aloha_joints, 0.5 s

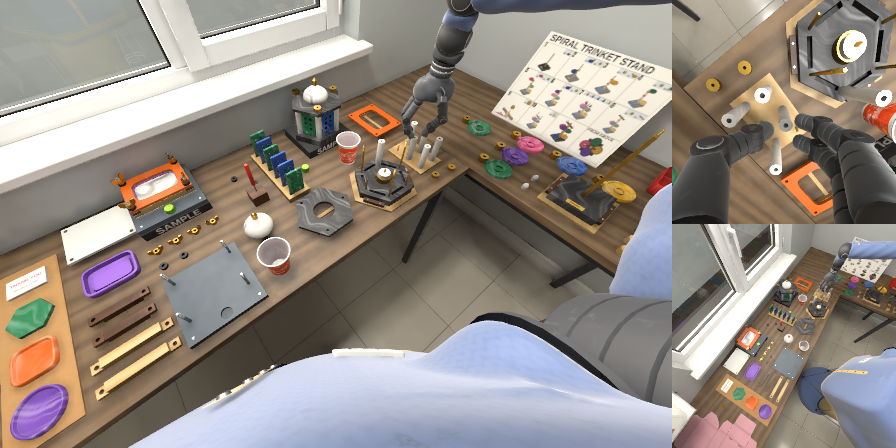R joints 116 52 -125 99 -70 15 57, 778 -418 125, 1 6 -100, 21 97 6, 25, tips 0 -25 176, 15 23 178, -15 23 177. Torso joints 604. Base. Camera 126 -21 648, 55 -10 -83, -19 -98 0
[2.026, 0.901, -2.186, 1.724, -1.229, 0.266, 1.001, 0.16, 0.000, -0.025, 0.176, 0.015, 0.023, 0.178, -0.015, 0.023, 0.177, 0.604, 0.000, 0.000, 0.000]

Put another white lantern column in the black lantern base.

[1.997, 0.894, -2.205, 1.721, -1.188, 0.246, 1.007, 0.16, 0.000, -0.024, 0.176, 0.015, 0.024, 0.178, -0.015, 0.023, 0.177, 0.605, 0.000, 0.000, 0.000]
